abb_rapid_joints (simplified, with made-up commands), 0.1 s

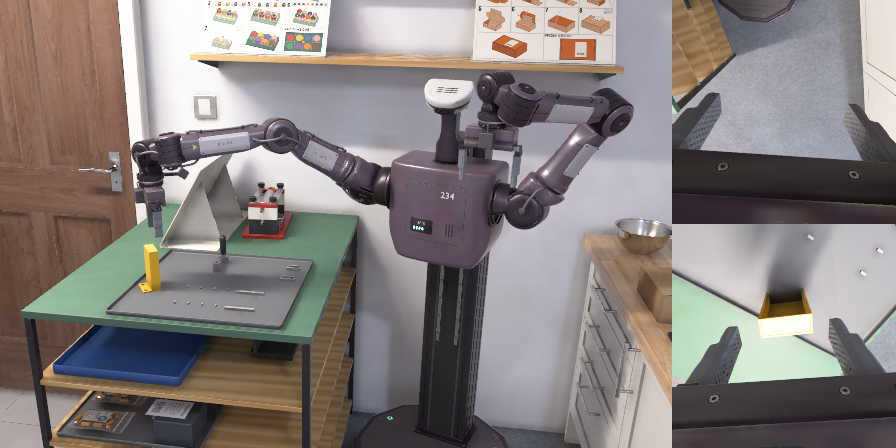R joints -46 143 -21 42 -46 79 128, 473 -671 177, -1 1 -100, 58 81 0, 78. L joints 9 147 28 111 82 114 -63, 260 164 384, 0 0 -100, 0 100 0, 110. Torso joints 630. Base. Camera 1738 558 779, -83 -44 -33, -48 88 2
T_ROB_R: MoveAbsJ [-45.7,143.0,-21.1,42.2,-46.5,79.3,128.3], v10, fine, tool0;
T_ROB_R: g_MoveTo 78.1;
T_ROB_L: MoveAbsJ [8.9,147.0,27.9,111.3,81.7,114.0,-63.2], v10, fine, tool0;
T_ROB_L: g_MoveTo 110.0;
Set_torso [630.3];
Set_base [0.0,0.0,0.0];

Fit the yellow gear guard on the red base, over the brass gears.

T_ROB_R: MoveAbsJ [-47.6,142.2,-20.3,41.4,-40.5,78.3,131.0], v150, fine, tool0;
T_ROB_L: MoveAbsJ [9.0,146.9,27.9,111.4,81.5,114.1,-63.3], v10, fine, tool0;
Set_base [0.0,-0.1,0.0];
